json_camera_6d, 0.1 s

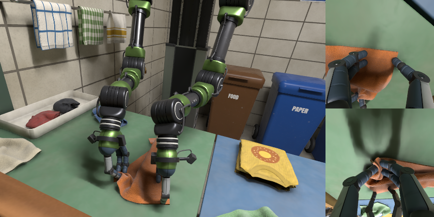R -138 201 585, 13 92 36, 30 -39 87, 4, tips 0 -12 146, 12 8 147, -12 10 147. L 0 241 554, -8 89 44, 6 45 -89, 55, tips 0 36 146, 12 -36 146, -12 -35 146. Base. Camera 1273, 8 -90 -43
{"right": {"position": [-0.138, 0.201, 0.585], "rotation": [-0.945, 0.008, 0.328, 0.299, -0.388, 0.872], "gripper": 0.004, "thumb": [0.000, -0.012, 0.146], "index": [0.012, 0.008, 0.147], "middle": [-0.012, 0.010, 0.147]}, "left": {"position": [0.000, 0.241, 0.554], "rotation": [0.995, 0.047, 0.093, 0.062, 0.449, -0.891], "gripper": 0.055, "thumb": [0.000, 0.036, 0.146], "index": [0.012, -0.036, 0.146], "middle": [-0.012, -0.035, 0.146]}, "base": [0.000, 0.000, 0.000]}

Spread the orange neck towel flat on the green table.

{"right": {"position": [-0.138, 0.201, 0.585], "rotation": [-0.945, 0.008, 0.327, 0.299, -0.388, 0.872], "gripper": 0.000, "thumb": [0.000, 0.001, 0.140], "index": [0.012, -0.001, 0.143], "middle": [-0.012, -0.001, 0.143]}, "left": {"position": [0.000, 0.243, 0.555], "rotation": [0.995, 0.045, 0.092, 0.063, 0.443, -0.895], "gripper": 0.056, "thumb": [0.000, 0.037, 0.145], "index": [0.012, -0.035, 0.146], "middle": [-0.012, -0.035, 0.147]}, "base": [0.000, 0.000, 0.000]}
